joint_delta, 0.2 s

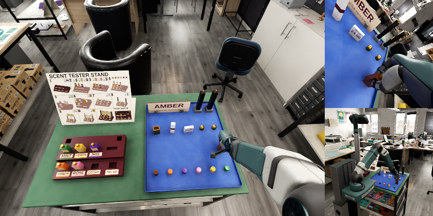R joints -70 40 109 -6 -17, 258 543 61, 18 -3 -98, 12 99 -1, 17, tips 16 32 124, 21 64 125, 4 64 125. Torso joints 692. Base. Head 87 53. Camera -56 248 776, 3 60 -80, 100 -5 0

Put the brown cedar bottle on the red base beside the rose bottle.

R506482473584590485t502515495i500489497m500494498
